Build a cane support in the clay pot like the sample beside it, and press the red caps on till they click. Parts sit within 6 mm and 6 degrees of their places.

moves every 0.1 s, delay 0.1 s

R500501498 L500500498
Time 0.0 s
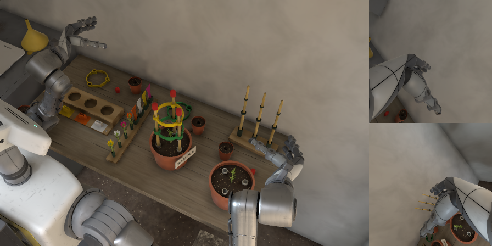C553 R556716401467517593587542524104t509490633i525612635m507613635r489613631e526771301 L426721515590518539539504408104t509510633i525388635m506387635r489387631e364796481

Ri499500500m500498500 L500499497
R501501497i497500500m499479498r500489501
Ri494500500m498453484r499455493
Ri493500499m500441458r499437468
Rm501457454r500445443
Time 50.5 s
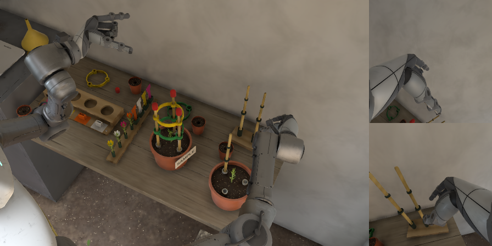C553 R572775459457571556579500561029t513519634i517582636m507547580r489544571e523725342 L459676463597518515514505401073t509510633i517388634m507453580r489456571e383756448

R484503507499504502500i500494500
R482505510t501505500i500493500
R483506509499503501500t501504500i500494500
R484505509t501504500i500494500
R485504507t500504500i500493500
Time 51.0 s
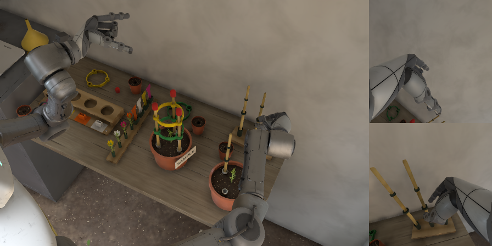C553 R567778464458571557580501559019t514525634i516573636m507547580r489544571e520726347 L459676463597518515514505401073t509510633i517388634m507453580r489456571e383756448

R489502502t500504500i500493500
Rt501504500i501493499
Rt501504500i501493499
Rt501504500i501494500
Rt500501500i500499500
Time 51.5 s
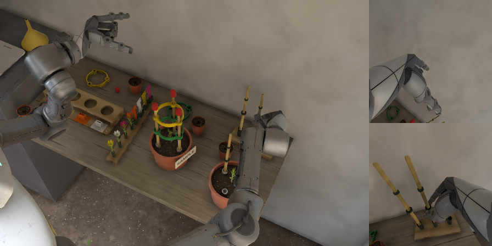C553 R565780467458571557581501559009t515530634i517564635m507547580r489544571e517727350 L459676463597518515514505401073t509510633i517388634m507453580r489456571e383756448

Rt501506498i501495498m500500499r500500499
Rt501512496i502490495m500500496r500500497
Rt501515496i502487495
Rt501513496m500500497r500500497
Rt501513497i502487496m500500497r500500497
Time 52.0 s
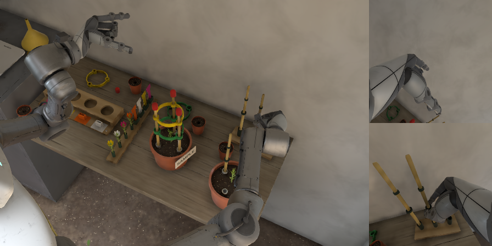C553 R565780467458571557581501559006t516532634i518562635m507547577r489544569e518727350 L459676463597518515514505401073t509510633i517388634m507453580r489456571e383756448

Rt501513497m500500497r500500497
Rt501513497m500500497r500500497
R495497495t501513496m500500497r500501497
R495496494t501513496m500500497r500501497
R495495493t501513496i501487495m500500497r500501497
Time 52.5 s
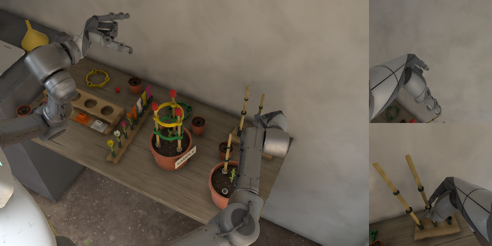C553 R565780467458571557581501559006t516532634i518562635m507547573r489544564e518727350 L459676463597518515514505401073t509510633i517388634m507453580r489456571e383756448

R495497494t501513497m500500497
Rt499504499i500497499m500501497r500501498
Rt499498501i500502501
Rt499493502i499509503m500499506r500499505
Rt499497502i499505503m499499512r500498511
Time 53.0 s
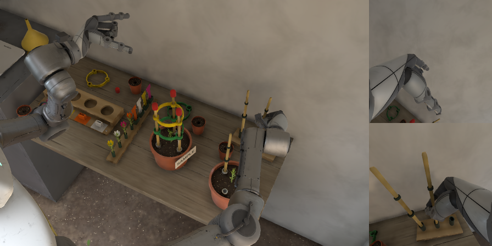C553 R565779467458571557581501559000t517540632i519555633m507548568r489545561e518727350 L459676463597518515514505401073t509510633i517388634m507453580r489456571e383756448

Rt500500502i499502502
Rt501503501i500497501
Rt501505501i501495500m500500502
Rt501506500
Rt501506500i500497499
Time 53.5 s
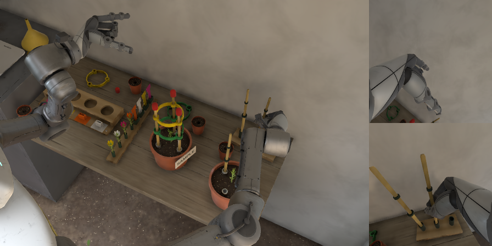C553 R565779467458571557581501559000t517540635i518557636m506547580r489543571e518727349 L460676463597518515514505401073t509510633i517388634m507453580r489456571e383756448

Rt500503499i500497499
Rt501507498i501493498m500500498r500500498
Rt501507497m500500496r500500497
Rt501509497i501492497r500500497
Rt501509497m500500497r500500497
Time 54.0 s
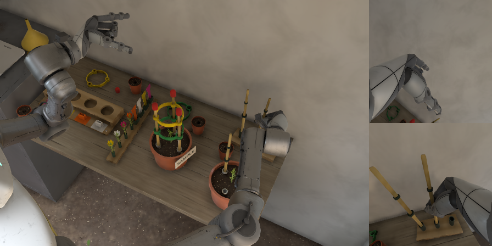C553 R565779467458571557581501559000t517542635i519554635m506547577r489544569e518727349 L459676463597518515514505401073t509510633i517388634m507453580r489456571e383756448

Rt501506498i501495498
Rt500501500i500499500m500500501r500500501
Rt500499500i500501500m500500502
Rt500498500i500503500r500500502
Rt499496500i499506500m500500502r500500502
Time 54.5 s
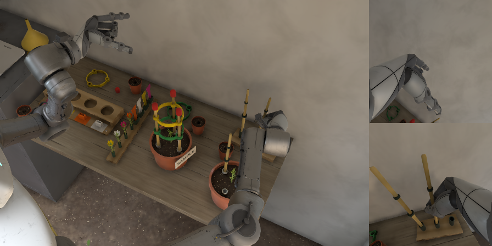C553 R565779467458571557581501559000t517541635i518555635m506547577r489543569e518727349 L459676463597518515514505401073t509510633i517388634m507453580r489456571e383756448

Rt499493499i499509500m500500502r500500502
Rt498490499i498511500m500500502
Rt498489500i499512500
Rt498489500i499512500
Ri500509500
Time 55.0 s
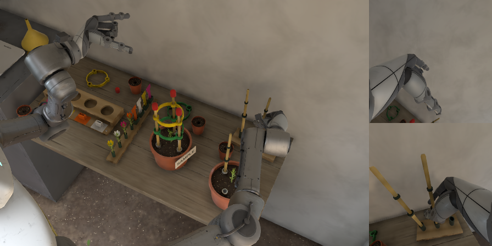C553 R565779467458571557581501559012t515529634i517569635m507547580r489543571e518727349 L460676463597518515514505401073t509510633i517388634m507453580r489456571e383756448

Rt499497500
hold
Rt500501500i499501500
hold
hold
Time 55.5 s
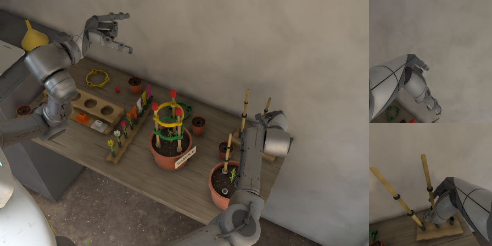C553 R565779467458571557581501559020t514525634i517576635m507547580r489543571e518727349 L459676463597518515514505401073t509510633i517388634m507453580r489456571e383756448

hold
hold
hold
hold
hold
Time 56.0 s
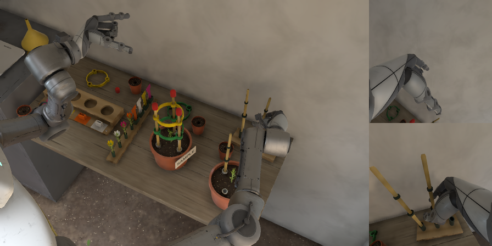C553 R565779467458571557581501559020t514525634i516576635m507547580r489543571e518727349 L459676463597518515514505401073t509510633i517388634m507453580r489456571e383756448

hold
hold
R495498495499502500500
hold
hold
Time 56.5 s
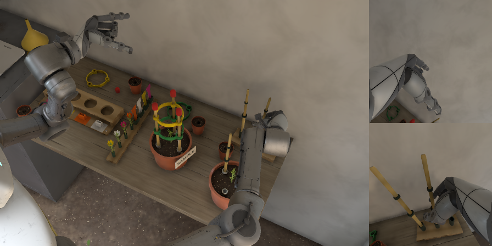C553 R565779467458571557581501559020t514525634i516576635m507547580r489543571e518727349 L459676463597518515514505401073t509510633i517388634m507453580r489456571e383756448

hold
hold
hold
hold
hold
